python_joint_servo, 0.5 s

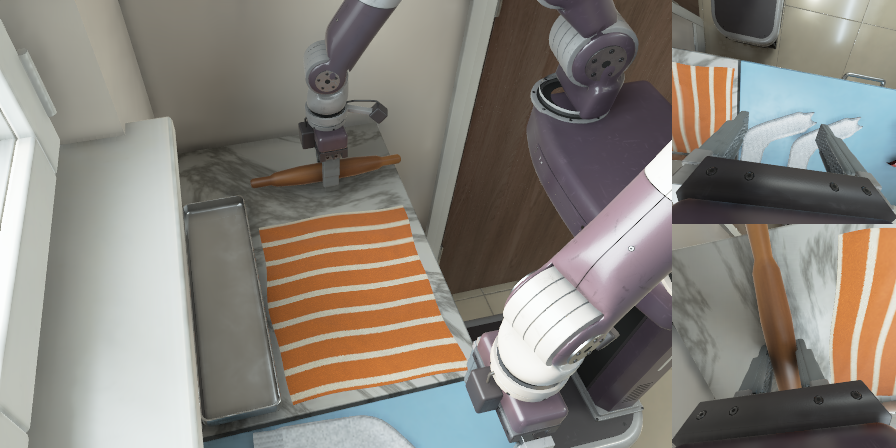R joints 7 35 19 93 0 33 -9, 472 -242 37, -1 0 -100, -3 100 0, 34. L joints 17 13 18 108 0 42 -17, 397 288 149, 0 0 -100, 0 100 0, 94. Torso joints 654. Base. Camera 624 479 771, -15 -62 -77, -97 23 0
right.servo_j([0.129, 0.617, 0.330, 1.631, -0.003, 0.568, -0.157])
right.gripper.move(0.034)
left.servo_j([0.289, 0.218, 0.307, 1.890, 0.000, 0.726, -0.289])
left.gripper.move(0.094)
torso.move(0.654)
base.move(0.000, 0.000, 0.000)

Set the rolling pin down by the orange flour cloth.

right.servo_j([0.125, 0.608, 0.326, 1.634, -0.004, 0.580, -0.162])
right.gripper.move(0.022)
left.servo_j([0.287, 0.218, 0.308, 1.891, 0.000, 0.725, -0.296])
